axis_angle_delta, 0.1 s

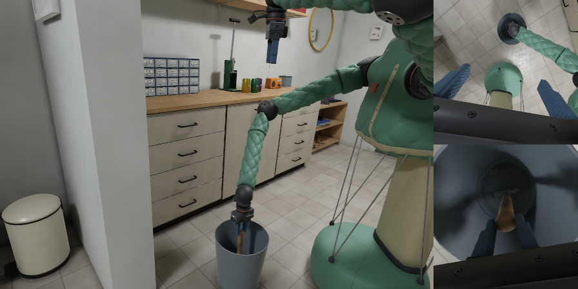R 681 68 319, 0 0 -100, -78 -63 0, 32. L 630 120 1129, 0 0 -100, 0 -100 0, 110. Camera 756 1096 1132, 6 -94 -33, -100 -8 4

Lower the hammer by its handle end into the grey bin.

right position: 1.6 -1.9 -0.9; rotation: -0.44 0.77 -0.46 0.1; gripper: 0.1
left position: 0.0 0.0 0.0
